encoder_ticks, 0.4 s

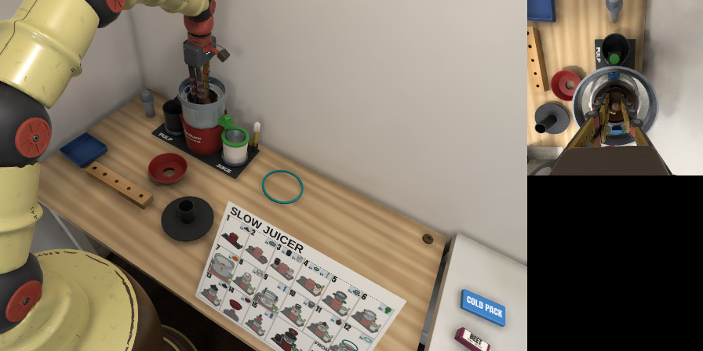R joints -6 37 21 62 1 59 -78, 759 77 227, 0 2 -100, 99 -11 0, 24. Torso joints 252. Base. Camera 8 -369 904, 61 17 -78, 37 -92 9
1985,2470,2291,2753,2061,2720,1155,24,252,0,0,2048

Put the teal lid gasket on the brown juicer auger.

1985,2458,2282,2754,2061,2740,1155,24,252,0,0,2048
